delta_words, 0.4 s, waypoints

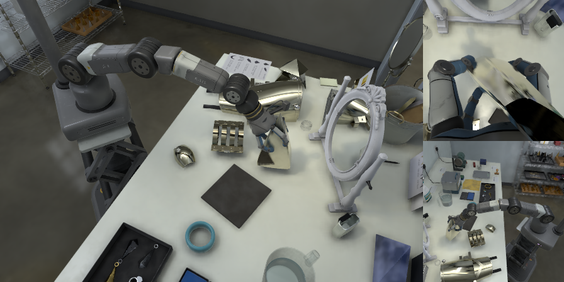R 200 730 574, 59 78 -20, -63 29 -72, 62, tips 0 -46 122, 34 0 122, 0 30 123, -36 0 123. Camera 865, -1 78 62, 100 1 0

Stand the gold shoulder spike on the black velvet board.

R left 80 up 7 near 88 tipaway 3 cw 11 tipleft 4 close 15t500534490i465502484m495460473r547502471
